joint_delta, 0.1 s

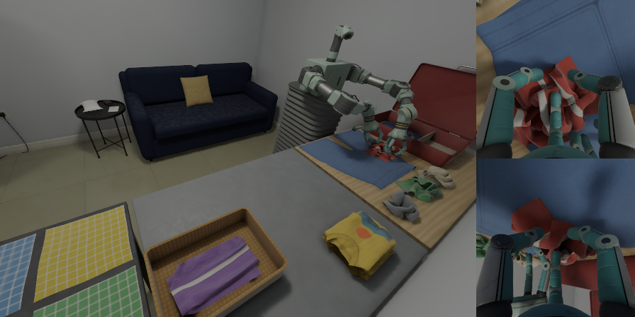R joints 84 15 -103 111 -157 88 158, 508 32 853, 47 18 -87, -21 97 9, 41, tips 0 -29 147, 25 14 147, -25 14 146. L joints 87 16 -101 73 -115 73 -50, 629 34 852, 22 -19 -96, -1 -98 19, 42, tips 0 28 146, 25 -15 146, -25 -14 147. Torso joints 336. Base. Camera 970 -1331 1492, -65 45 -61, 51 86 8

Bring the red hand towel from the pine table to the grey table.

R483492491466496475498501t500500500i500500500m500500500 L480488498473498483492500t500500500i500501500m500500500
